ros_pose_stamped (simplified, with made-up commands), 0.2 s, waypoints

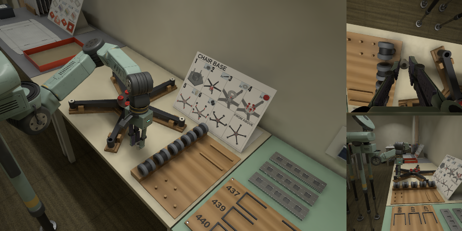R 480 -304 132, -8 -2 -100, -16 99 -1, 22. Base. Camera 94 -827 828, 55 51 -66, 71 -70 6
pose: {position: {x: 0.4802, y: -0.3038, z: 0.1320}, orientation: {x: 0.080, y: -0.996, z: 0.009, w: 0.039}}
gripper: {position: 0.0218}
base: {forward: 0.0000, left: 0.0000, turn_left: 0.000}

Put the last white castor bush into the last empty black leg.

pose: {position: {x: 0.4655, y: -0.2393, z: 0.1240}, orientation: {x: 0.080, y: -0.995, z: 0.006, w: 0.057}}
gripper: {position: 0.0192}
base: {forward: 0.0002, left: 0.0002, turn_left: 0.000}
